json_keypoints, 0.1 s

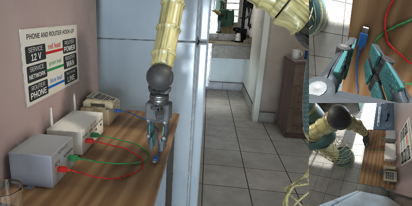R 619 -158 58, 0 -1 -100, 94 -33 1, 27. Base. Camera 703 844 490, -7 -96 -28, -100 6 2
{"arm": {"points": [618.4, -156.9, 178.4, 596.8, -150.3, 58.3, 641.0, -165.7, 58.6]}, "base": [0.0, 0.0, 0.000]}

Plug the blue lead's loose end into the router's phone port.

{"arm": {"points": [618.7, -157.3, 173.8, 597.0, -150.9, 53.6, 641.4, -165.7, 53.9]}, "base": [0.1, 0.0, 0.000]}
